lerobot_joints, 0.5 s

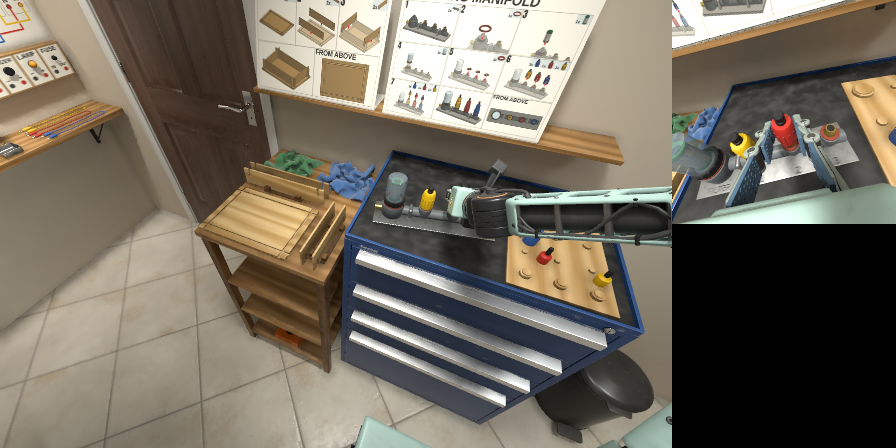R joints 44 51 67 124 -142 42 -70, 651 102 108, 82 14 -55, 17 -99 0, 32. Torso joints 429. Base. Camera -6 167 606, 63 28 -72, 40 -92 0
{"j1.pos": 44.0, "j2.pos": 50.7, "j3.pos": 66.8, "j4.pos": 123.6, "j5.pos": -141.7, "j6.pos": 42.5, "j7.pos": -69.7, "grip.pos": 23, "t1.pos": 429.4, "forward.pos": 0.0, "left.pos": 0.0, "turn_left.pos": 0.0}

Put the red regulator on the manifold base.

{"j1.pos": 43.7, "j2.pos": 52.1, "j3.pos": 66.3, "j4.pos": 123.8, "j5.pos": -143.6, "j6.pos": 44.1, "j7.pos": -68.6, "grip.pos": 16, "t1.pos": 429.4, "forward.pos": 0.0, "left.pos": -0.1, "turn_left.pos": 0.0}
